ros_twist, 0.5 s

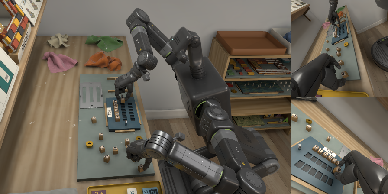R 434 -63 67, 0 0 -100, 100 -2 0, 5, tips 16 33 124, 16 61 125, 6 45 63, -10 42 56, -22 42 51. L 411 333 61, 0 0 -100, -37 93 0, 18, tips 15 -23 124, 15 -70 125, 6 -43 74, -10 -40 66, -22 -39 59. Base. Camera 592 1049 894, -19 -79 -58, -98 18 8

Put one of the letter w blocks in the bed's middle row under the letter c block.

right_twist: {linear: {x: -0.001, y: -0.001, z: -0.011}, angular: {x: 0.00, y: 0.00, z: 0.02}}
right_gripper: {position: 0.000}
right_thumb: {thumb_x: 0.000, thumb_y: 0.000, thumb_z: 0.000}
right_index: {index_x: 0.000, index_y: 0.000, index_z: 0.000}
right_middle: {middle_x: 0.000, middle_y: 0.000, middle_z: 0.000}
right_ring: {ring_x: 0.000, ring_y: 0.000, ring_z: 0.000}
right_little: {little_x: 0.000, little_y: 0.000, little_z: 0.000}
left_twist: {linear: {x: 0.000, y: 0.000, z: 0.000}, angular: {x: 0.00, y: 0.00, z: 0.00}}
left_gripper: {position: 0.018}
left_thumb: {thumb_x: 0.000, thumb_y: 0.000, thumb_z: 0.000}
left_index: {index_x: 0.000, index_y: 0.000, index_z: 0.000}
left_middle: {middle_x: 0.000, middle_y: 0.000, middle_z: 0.000}
left_ring: {ring_x: 0.000, ring_y: 0.000, ring_z: 0.000}
left_little: {little_x: 0.000, little_y: 0.000, little_z: 0.000}
cmd_vel: {linear: {x: 0.000, y: 0.000}, angular: {z: 0.000}}
